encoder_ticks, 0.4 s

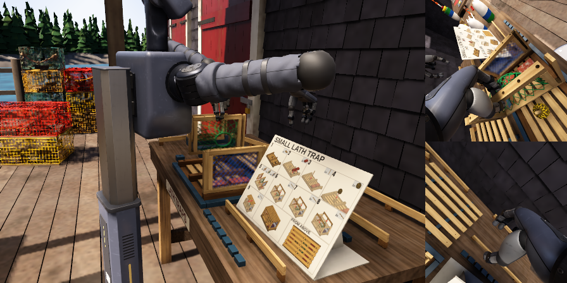R joints 113 67 -106 126 68 -71 64, 490 -251 311, -2 0 -100, 100 1 -2, 59, tips 15 10 124, 24 84 125, 6 84 125, -10 41 66, -22 39 59. L joints 120 44 -115 133 110 -41 -30, 349 62 286, 19 5 -98, 25 96 10, 13, tips 15 -29 125, 24 -57 126, 7 -57 125, -10 -43 56, -22 -41 51. Torso joints 818. Base. Camera -408 -1009 545, 54 80 -27, 83 -56 2
3331,2805,843,3485,2825,1242,2775,59,15,10,124,24,84,125,6,84,125,-10,41,66,-22,39,59,3408,2551,735,3557,3299,1579,1702,13,15,-29,125,24,-57,126,7,-57,125,-10,-43,56,-22,-41,51,818,0,0,2048

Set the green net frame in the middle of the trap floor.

3331,2806,843,3485,2825,1242,2775,60,15,10,124,24,84,125,6,84,125,-10,41,66,-21,39,60,3355,2505,675,3570,3151,1659,1793,0,18,-51,118,21,-46,122,6,-48,121,-10,-42,56,-21,-41,52,818,0,0,2048
